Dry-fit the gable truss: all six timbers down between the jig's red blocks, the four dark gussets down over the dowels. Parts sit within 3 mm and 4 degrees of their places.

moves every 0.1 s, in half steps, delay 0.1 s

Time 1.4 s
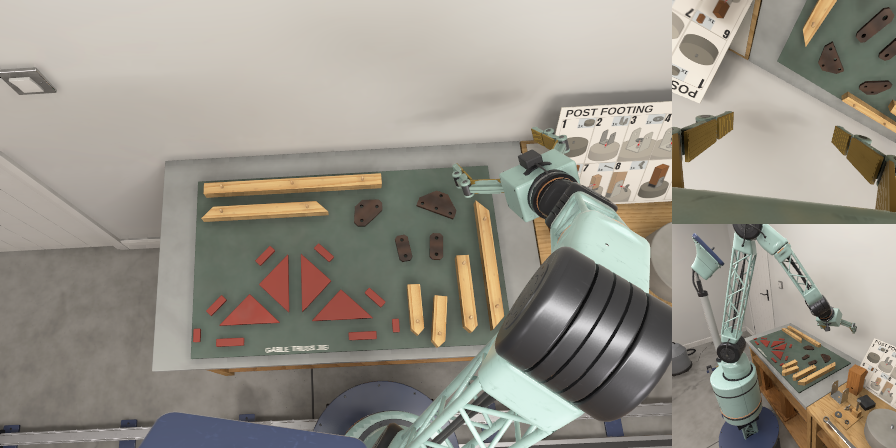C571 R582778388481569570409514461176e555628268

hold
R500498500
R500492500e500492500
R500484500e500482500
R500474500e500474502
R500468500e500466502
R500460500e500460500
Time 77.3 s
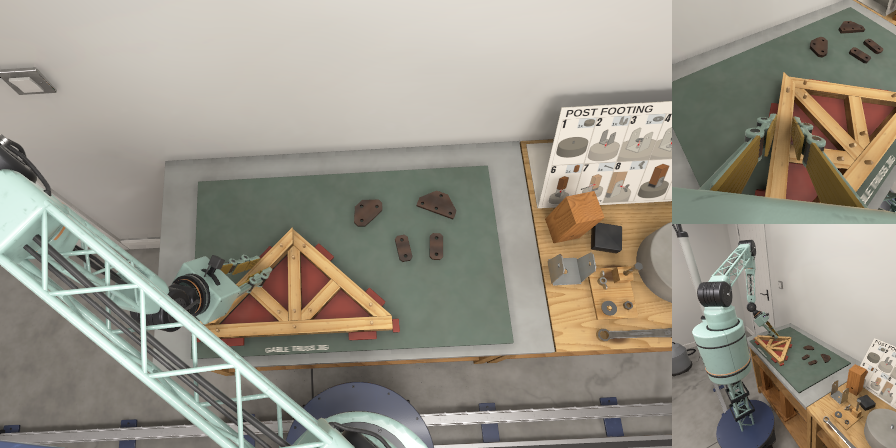C571 R442834336540581543574500432030e384651319

R500516500
R500516500
R502512498
hold
hold
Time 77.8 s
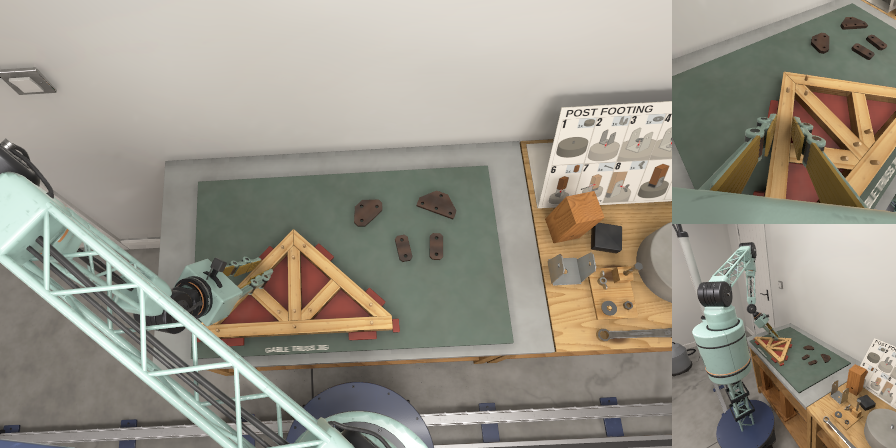C571 R442837336540581544574500432030e383656320

R500504500498500500517
hold
hold
hold
hold
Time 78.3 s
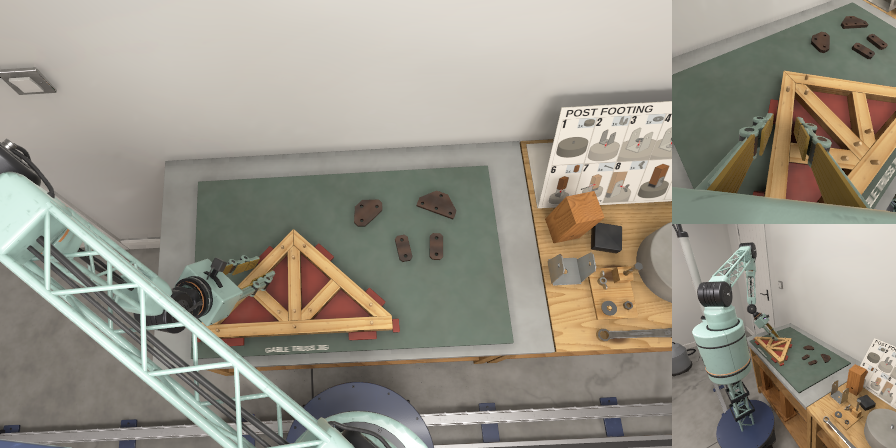C571 R442838336540581543574500432048e383656320

hold
hold
hold
R496476494
R493452490
R497432492
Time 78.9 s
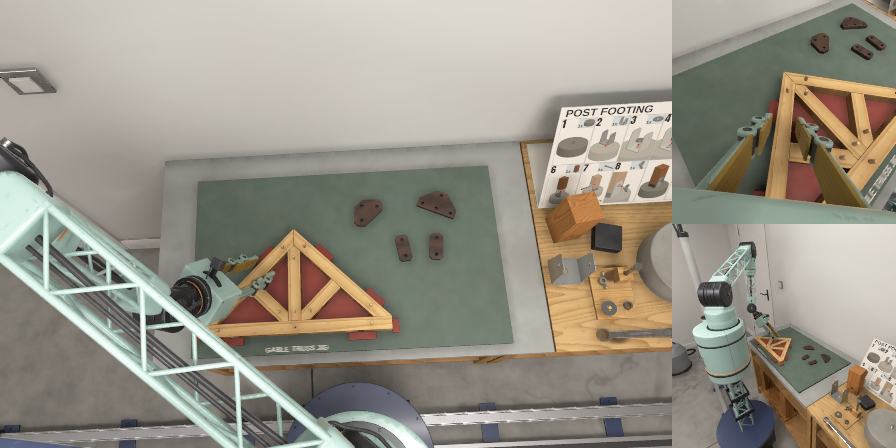C571 R442835336540581543574500433048e383654320

R508436499
R529450518
R554464532500502498506
R576480549
R586486554502504500510
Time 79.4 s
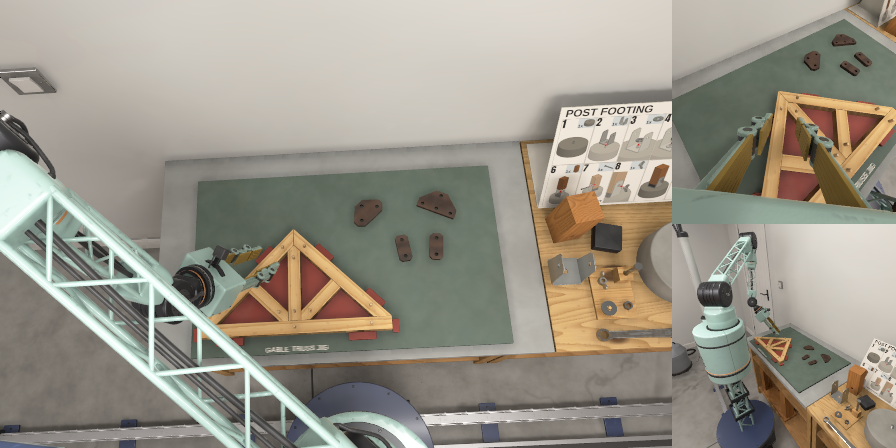C571 R449822339540581542574499432051e392639321

R590490558502504500500
R591496560502504500506
R590502558
R590506558502502498505
R590512558
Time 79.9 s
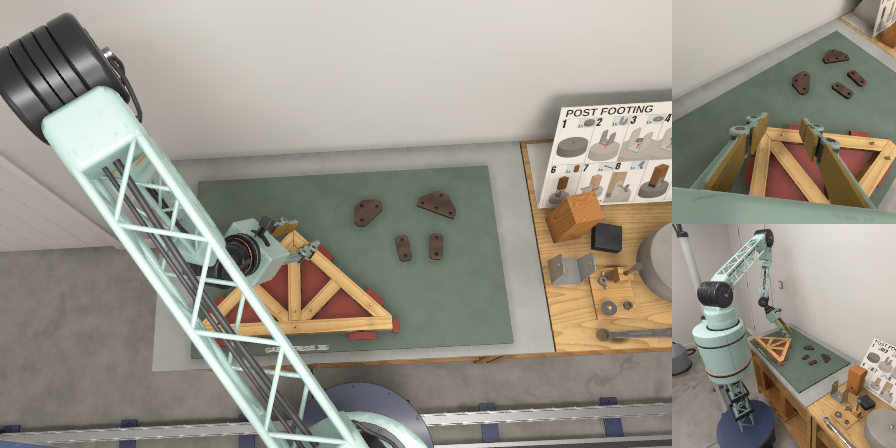C571 R472820354540582541572500430067e418637343

R590516558504502498505
R588520558504502500500
R586522558502502500500
R586524556502502500500
R580524550
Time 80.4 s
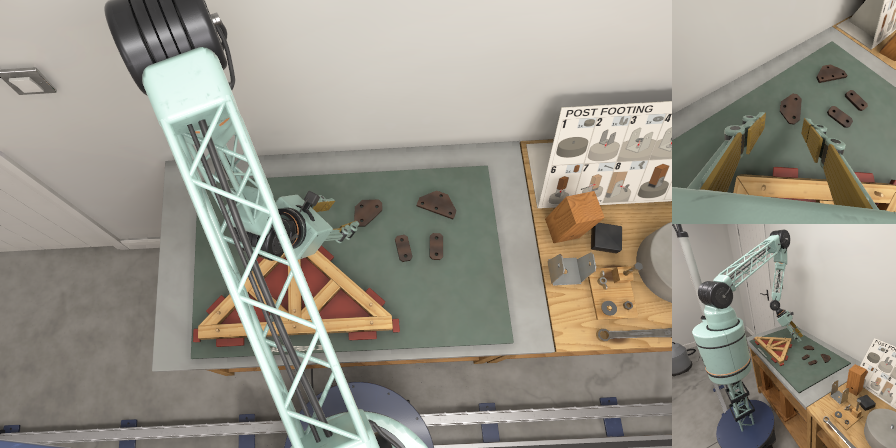C571 R496825369542582540570499429074e447641362

R563520542504502500500
R544516531
R523508514
hold
hold
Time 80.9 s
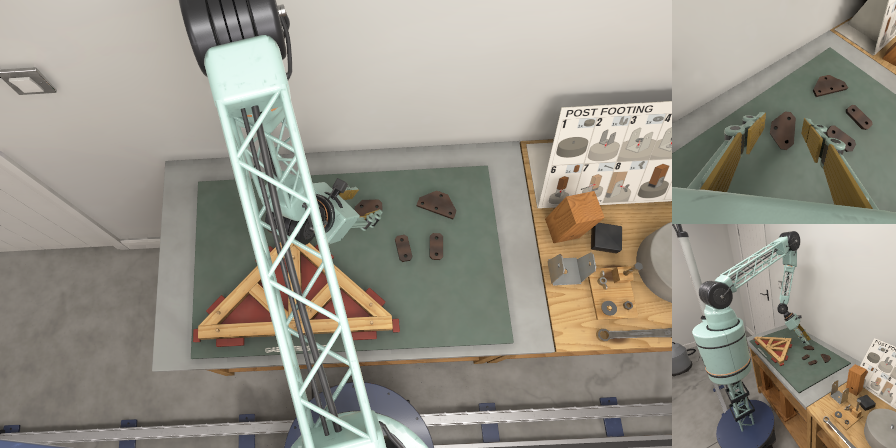C571 R509829377542581540569500428074e466646370

hold
hold
hold
R502516504
R507532508
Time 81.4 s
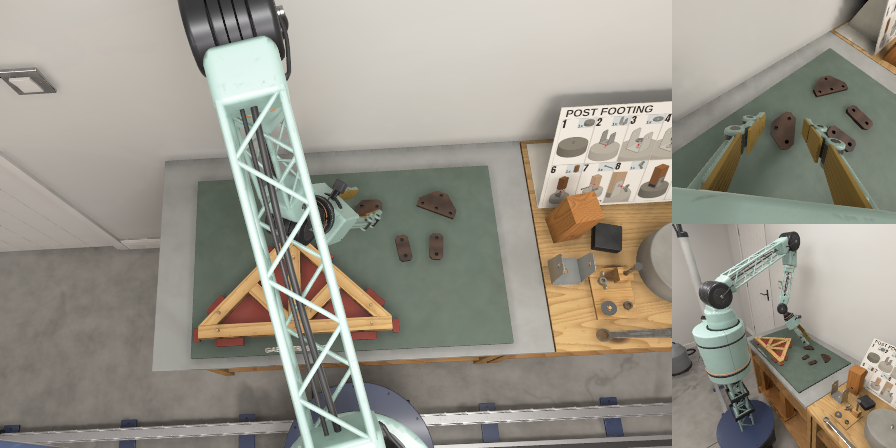C571 R508829377542581541569500428074e465646370

R509542509
R506540506
R506532506500500500500
R504526506
R504514502
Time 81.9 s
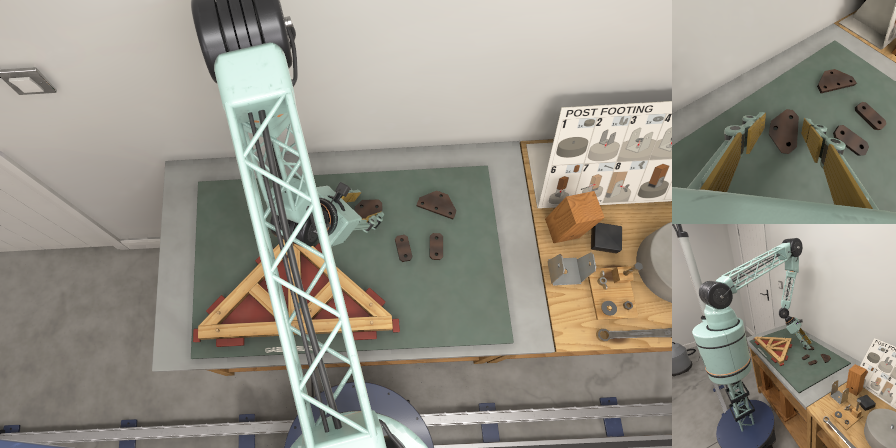C571 R510839379543581541569500428074e467656374

hold
R500500500
R500500500500500500470
hold
hold
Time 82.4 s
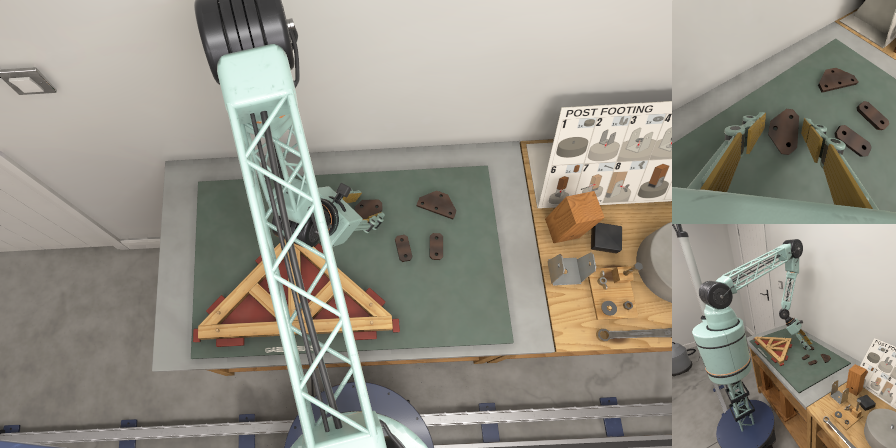C571 R510840379543581541569500428070e467657374

hold
hold
hold
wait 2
R500474500
R498446500
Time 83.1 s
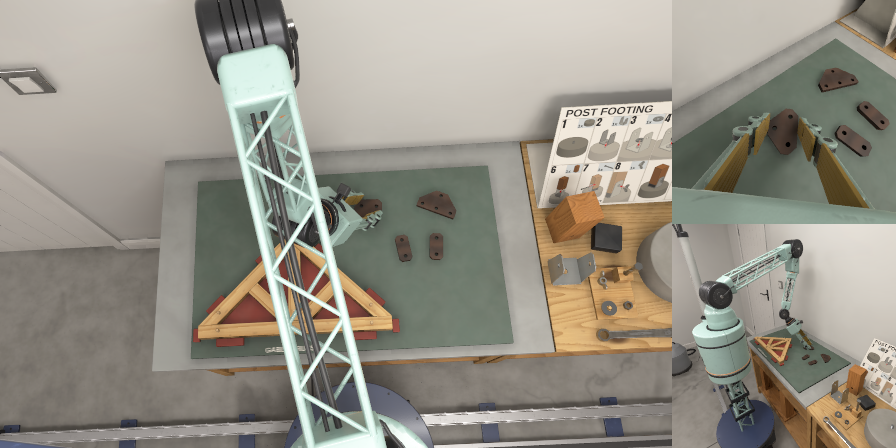C571 R510840379543581541569500428057e467658374

R496428500500496500500
R494432502500490500500
R488452505500484500500
R482470505500476500500
R478488506500468500500
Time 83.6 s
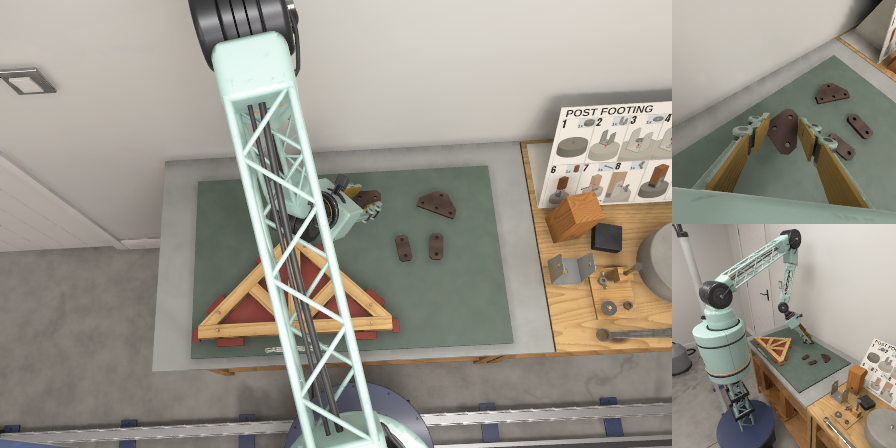C571 R509825379540581543574500433057e469642369

R474494508500464500500
R472496506500462502500
R470498506502460502500
R473498508502460502500
R472496506502460504500
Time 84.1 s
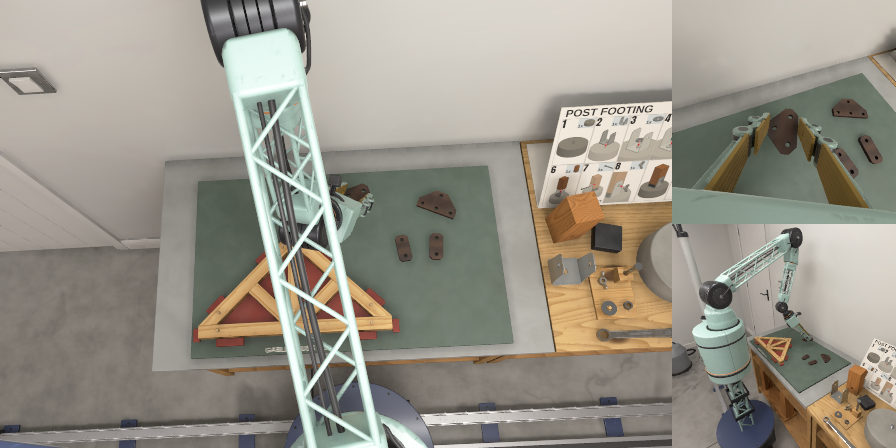C571 R502823381526581553591499458057e474642370

R472496506500460504500
R472498504500460504500
R472498504500458504500
R472498502500458504500
R474498500500460504500
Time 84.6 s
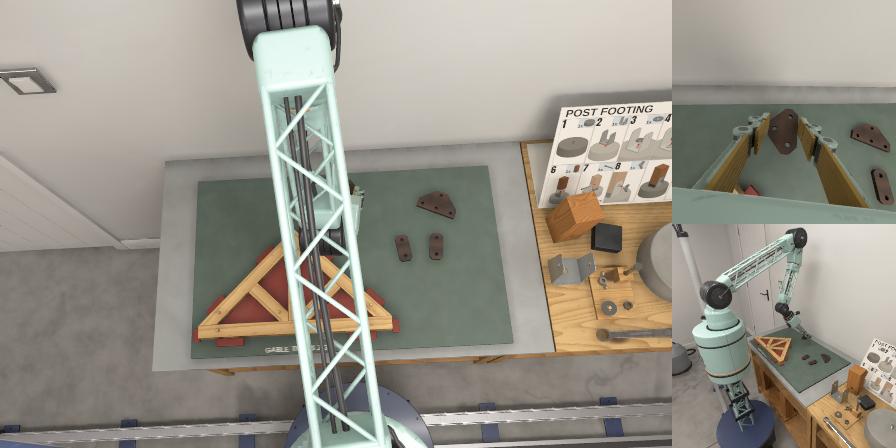C571 R495822382507581559600498491057e484642372

R474498496500460504500
R475498492500460504500
R475500490498458504500
R475500488498458504500
R475500486498458504500
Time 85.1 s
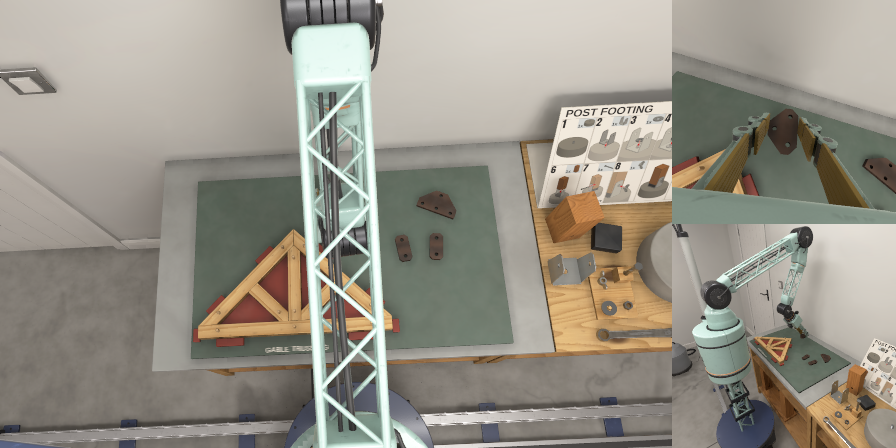C571 R488821381487581557597498525057e498642373

R475498484498458504500
R475500482498460504500
R476500478498460504500
R476500476498460504500
R478500474498458504500
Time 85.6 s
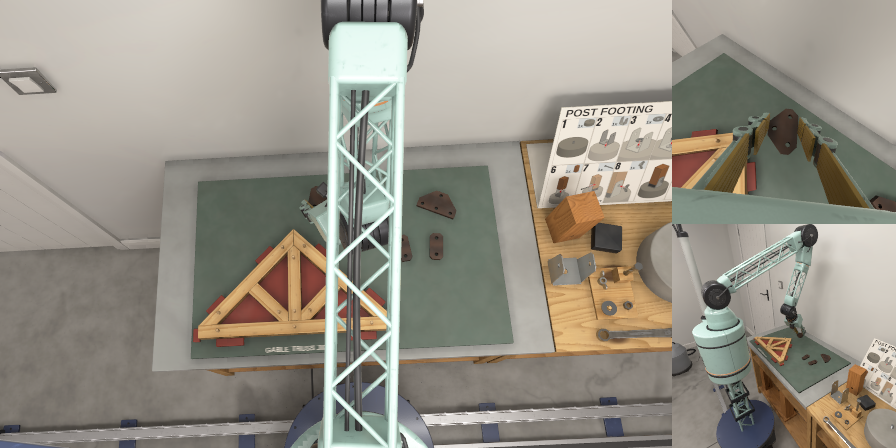C571 R482821377468581549582498557057e510640372

R478500470498458502500
R478502468498460502500
R477502466498460502500
R477502464498460502500
R479502461498460502500
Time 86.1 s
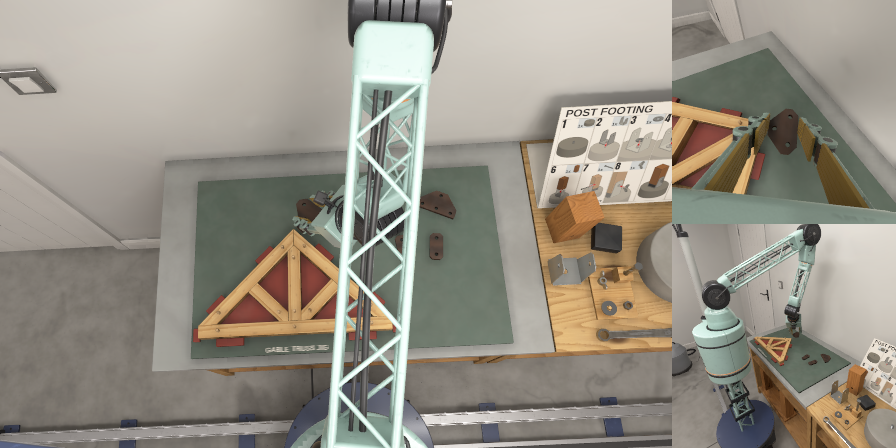C571 R475821369453581535558499582057e518639371

R479502459498460502500
R479504461498460502500
R479504461498460500500
R479502461498460500500
R479502461498462500500
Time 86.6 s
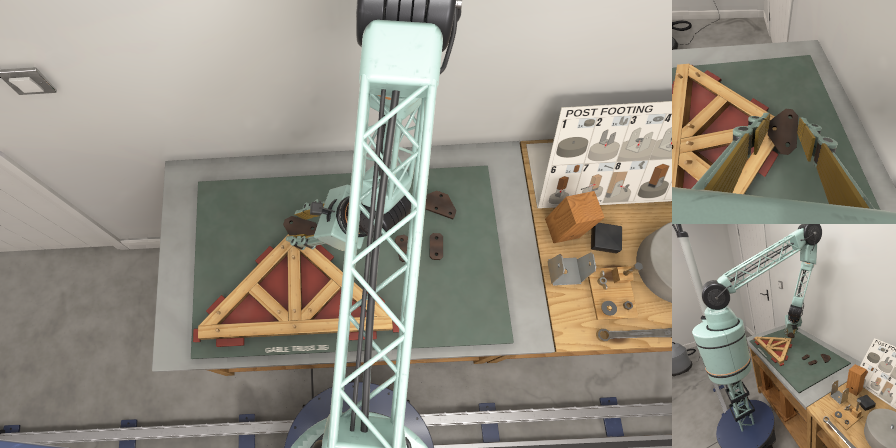C571 R470822359444581517526499596057e520638371

R481504463498464500500
R484508469498470500500
R488512479498478500500
R493522488498486500500
R496528494
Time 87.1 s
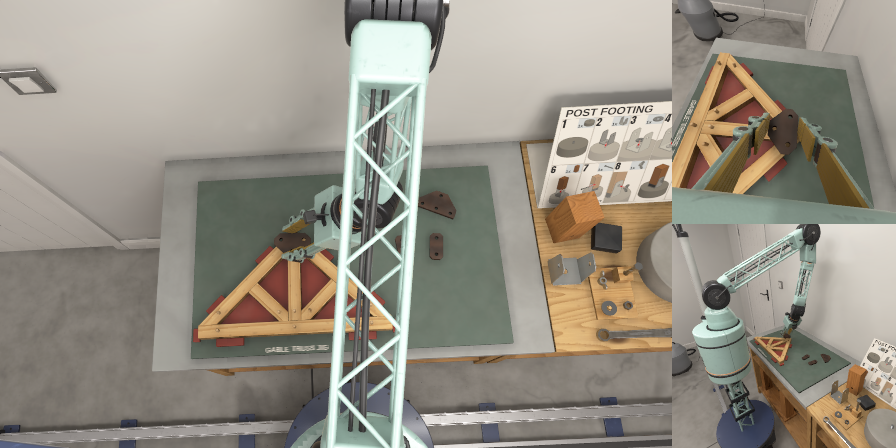C571 R465823351441581500498499600057e516638371

R498522498
hold
R502500500
hold
hold
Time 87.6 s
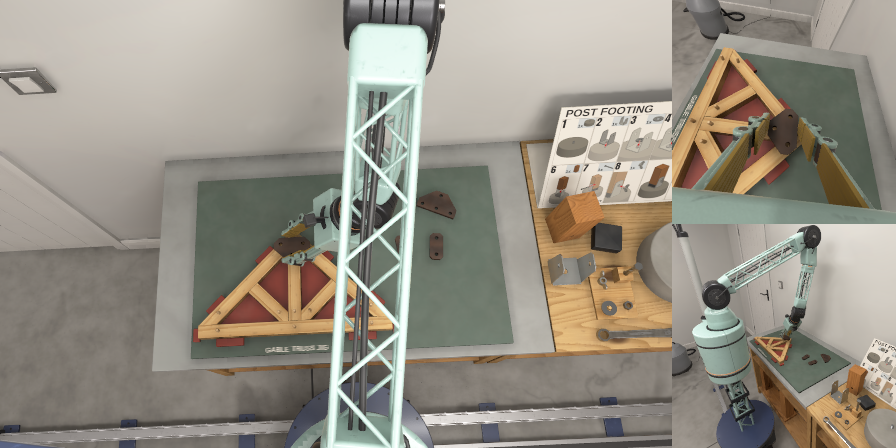C571 R465827350441581498496500600057e516643373

hold
hold
R500508500
R502514500
R502518500
R502516500
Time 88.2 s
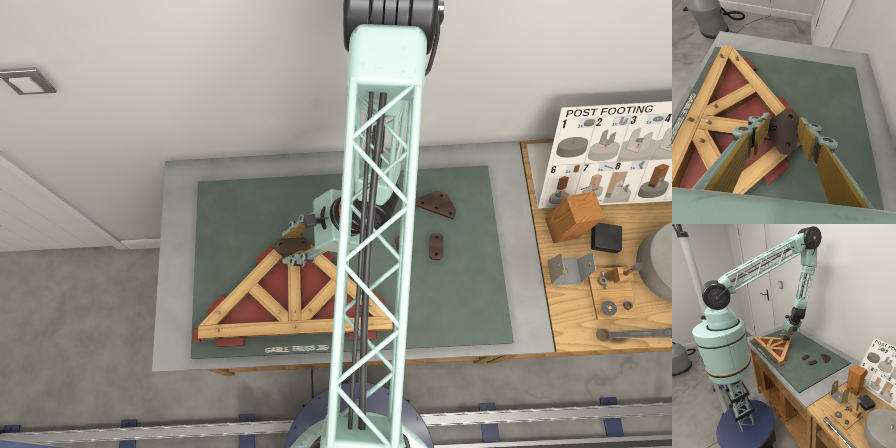C571 R465829350441581497496500600057e516644374

R500516500500500500500
R500516500
R500512500
hold
hold
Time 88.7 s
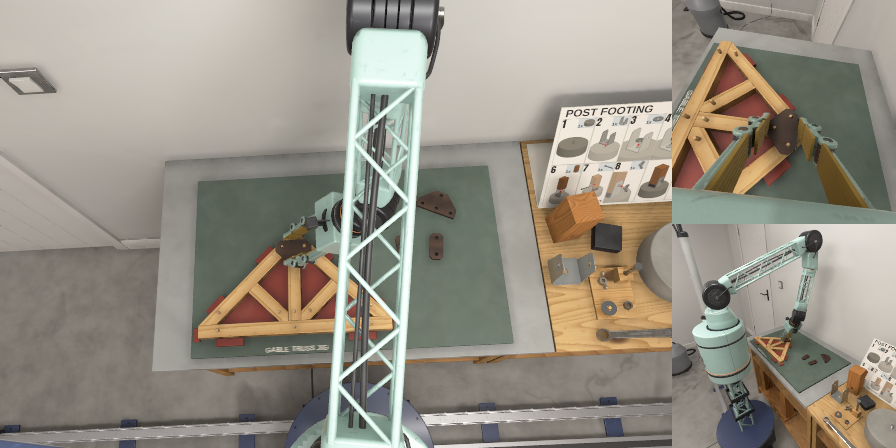C571 R465833350441581497496500600057e517649375

R500502500500500500517
hold
hold
hold
hold
hold
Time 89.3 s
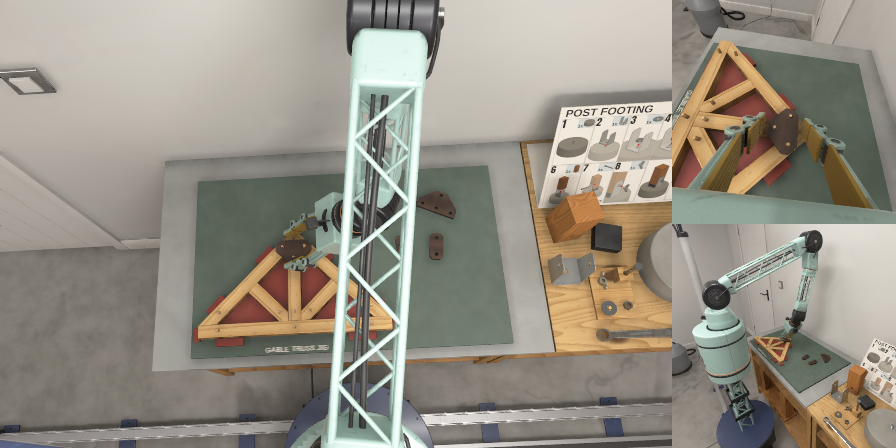C571 R465833350441581497496500600074e517649375

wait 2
R506474502
R508452501500500500503
R494442498500502500500
R468450498500504500507
R434462497500506500500
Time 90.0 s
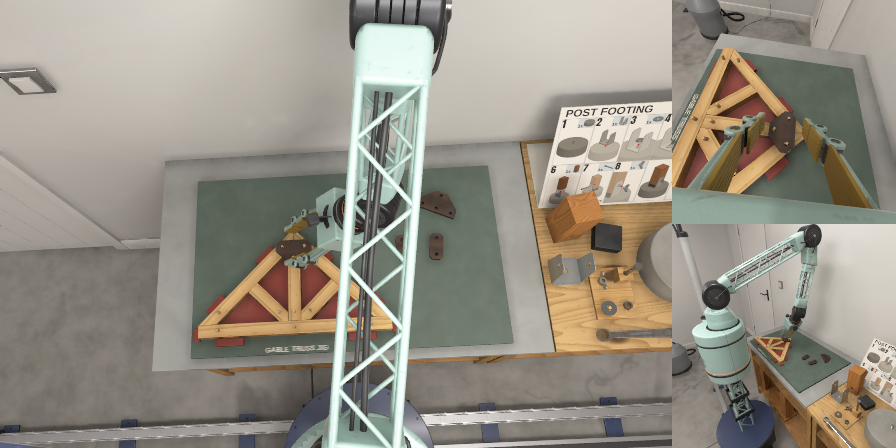C571 R466825350441581498496500600077e517640372

R409472494500508500505
R395486494500508500500
R397496495500508500500
R415500494500508502500
R440504496
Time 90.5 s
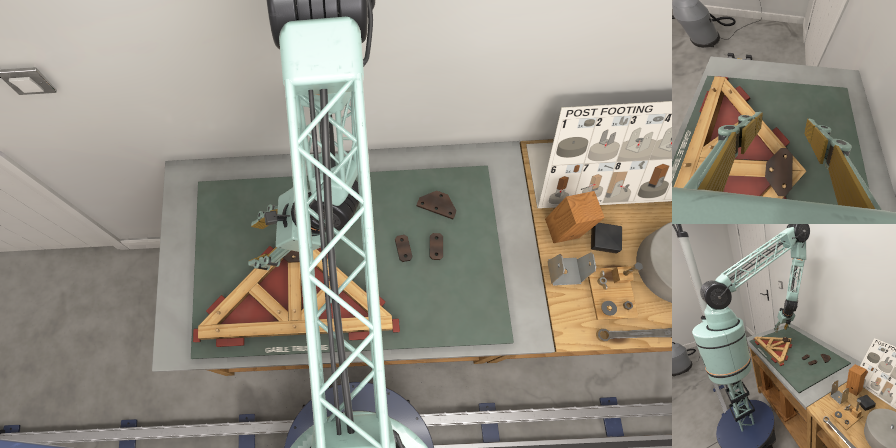C571 R443819349442582501503500600086e490633369

R470504498500504504500
hold
hold
hold
hold
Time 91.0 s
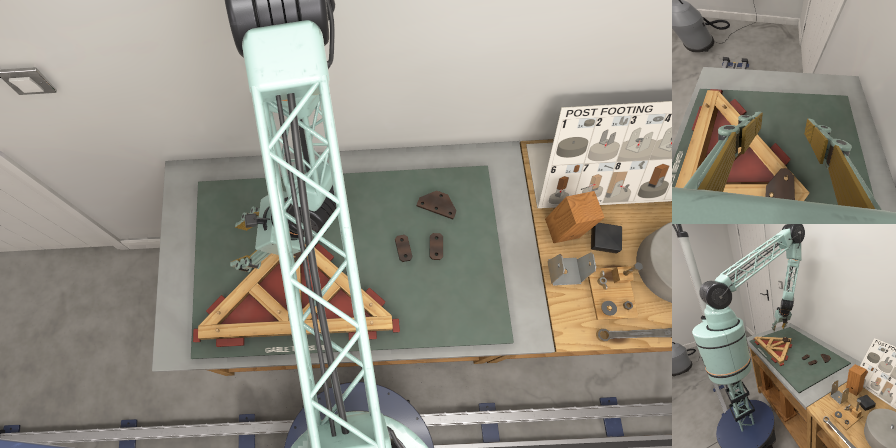C571 R435819349441581503506500600086e481635368

B500497500
B499490500
B499481500
B500472500
B499464500
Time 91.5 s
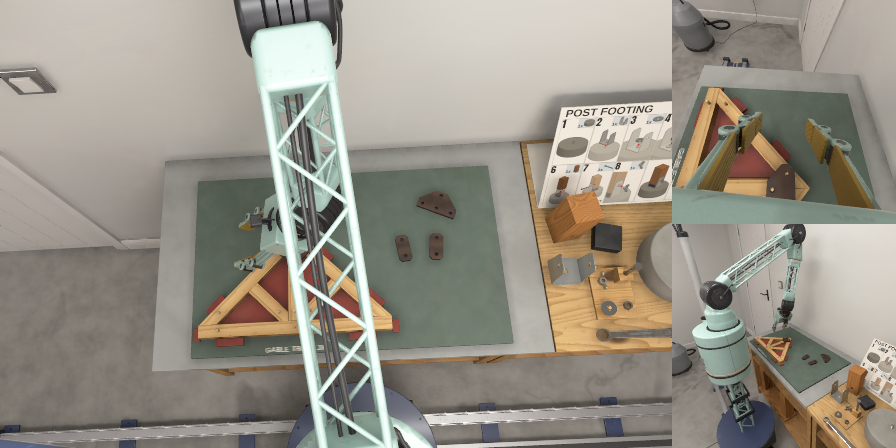C571 R439819348441581503506500600086e485635368

B498458500
B499452500
B499446501
R500500500500500500500 B499441501
B498437500
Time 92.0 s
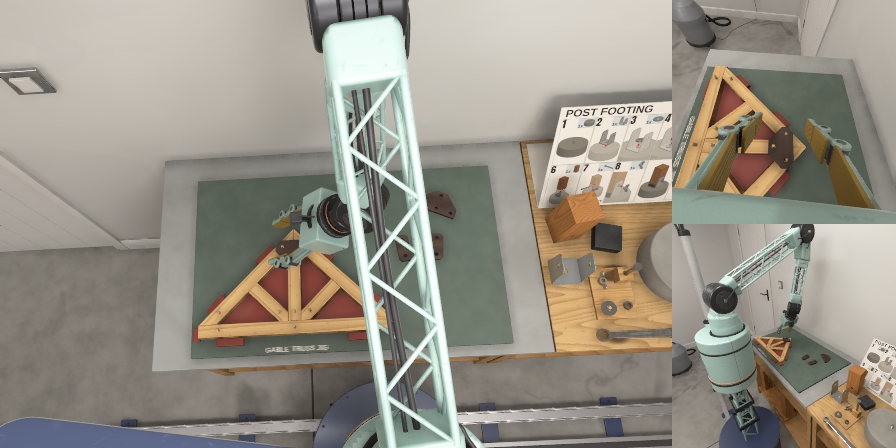C571 R461820350441581503506500600086e508635370

B498434500
B498431500
B498430501
B498430501
B499431500
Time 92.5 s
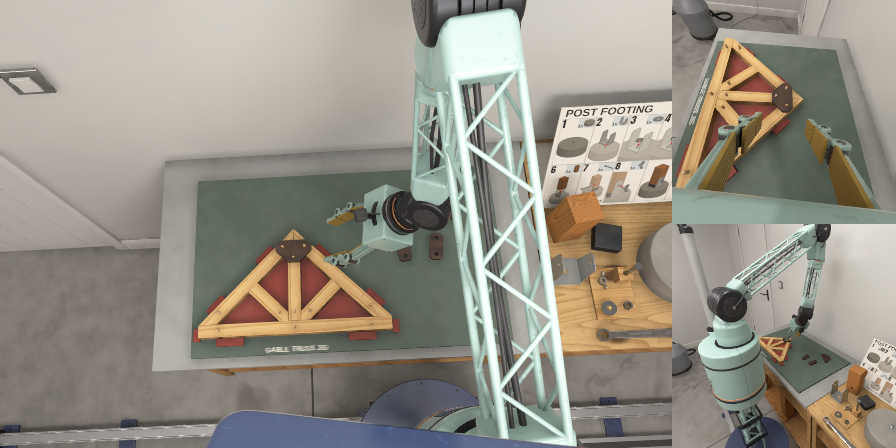C571 R496819351441581503506500600086e542635371

B498431500
B498434500
B498437501
B498441500
B499446500
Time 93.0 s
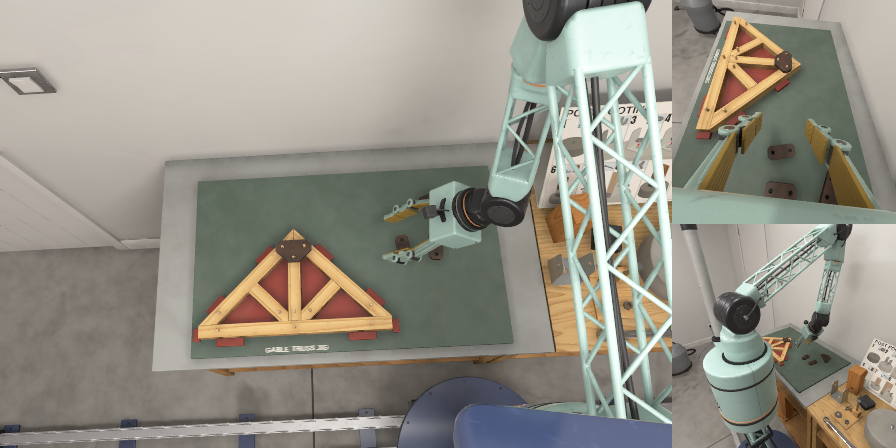C571 R530819353441581503506500600086e576635372

B499452500
B499458500
B499466500
B499473500
B499481500
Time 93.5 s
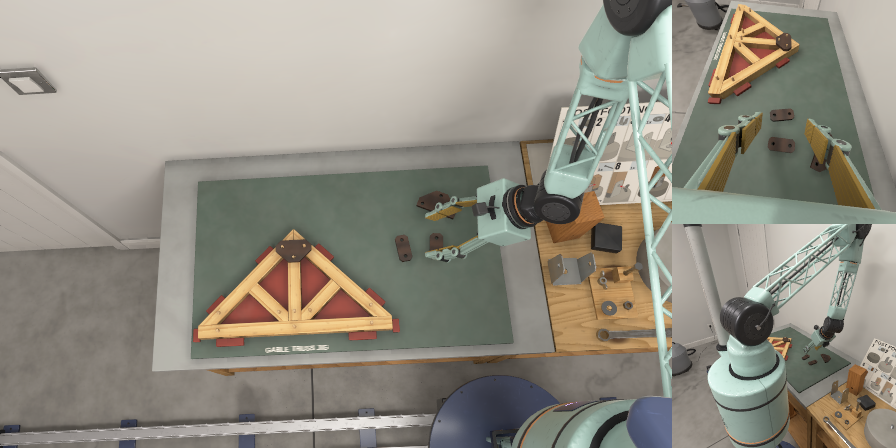C571 R554819354441581503506500600086e600635374

B500489501
hold
hold
hold
hold
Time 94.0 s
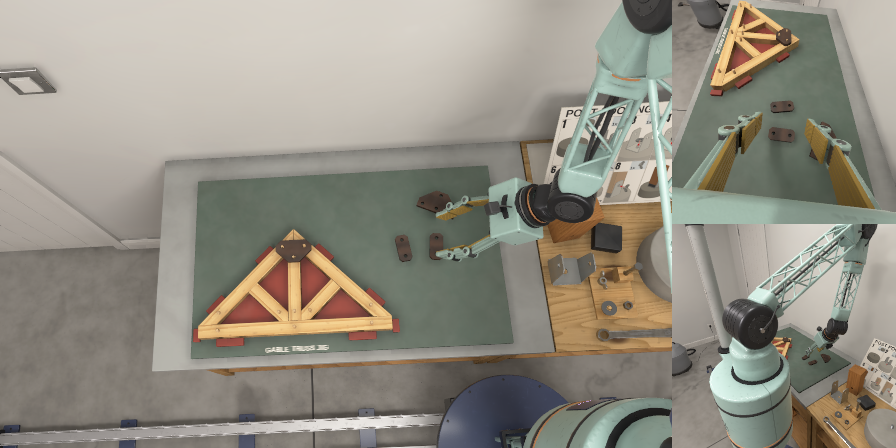C571 R559819354441581503506500600086e605635374

R502524502
R504546502
R502564504
R498564502
R492556501
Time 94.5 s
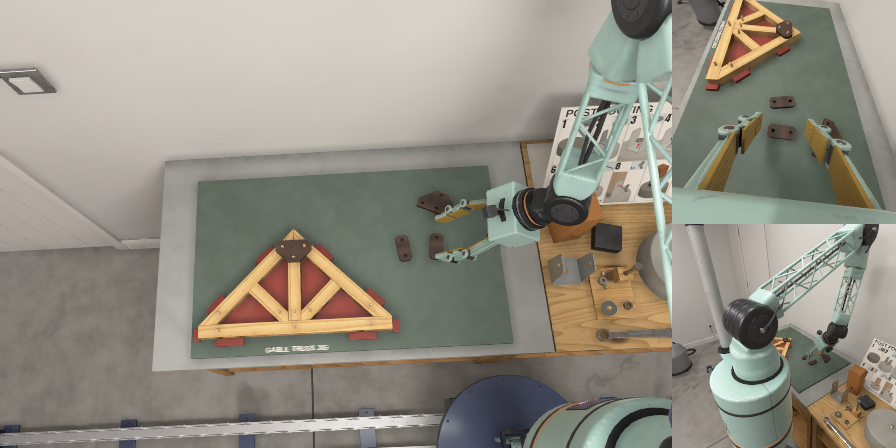C571 R560827354441581503505501600086e605644378

R490548501
R490538501
R492532501
R494518500
R498506500
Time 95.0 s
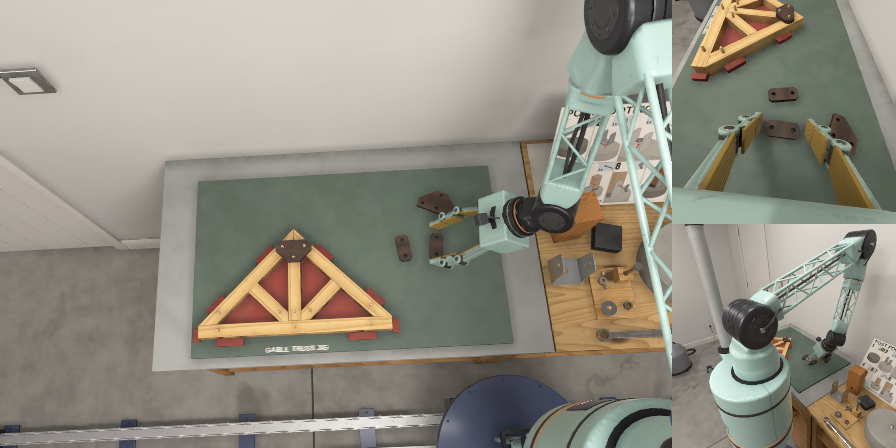C571 R557839354441581503505501600086e602657382

R500500500
R500500500500502500470
hold
hold
hold
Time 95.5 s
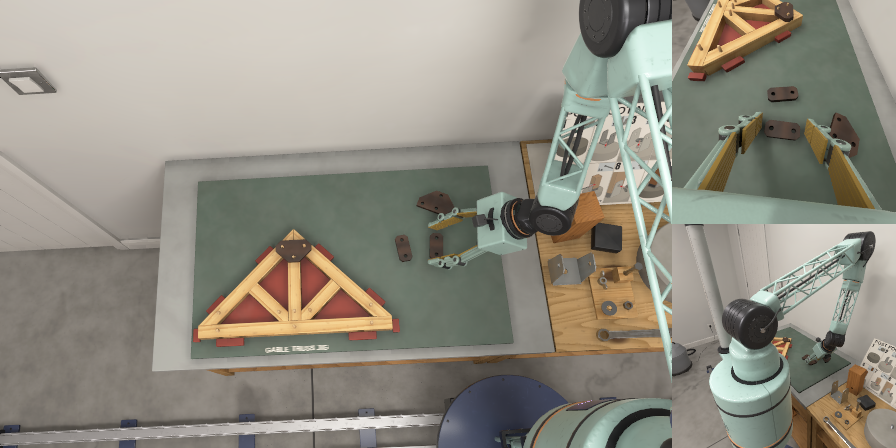C571 R557840354441581503506500600081e601658382

hold
hold
hold
hold
R500476500
R498448500
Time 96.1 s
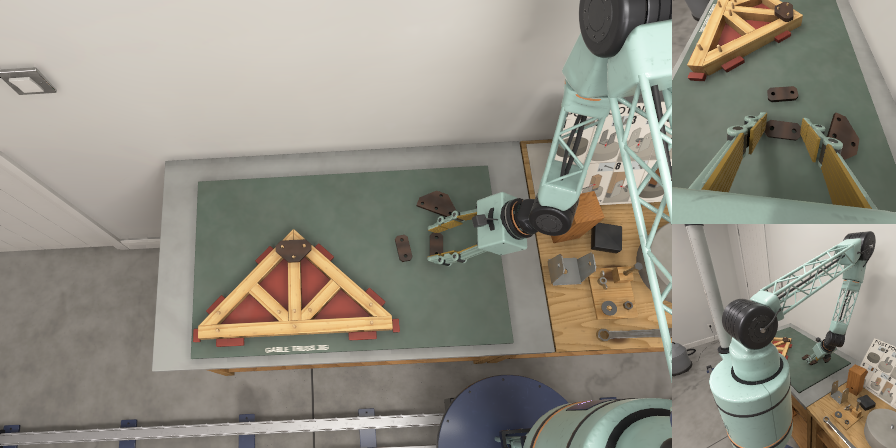C571 R557840354441581504506500600069e601658382

R490428495
R471430490500498500500
R444448480
R422468472500496500500
R405484467
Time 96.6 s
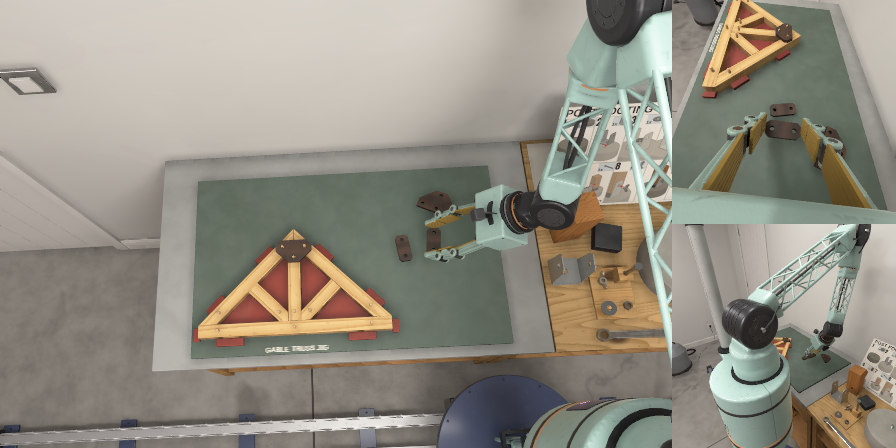C571 R552825352442581504506500600069e595641375

R399490463
R397490461500498502500
R397492461
R395492461500496502500
R395492461
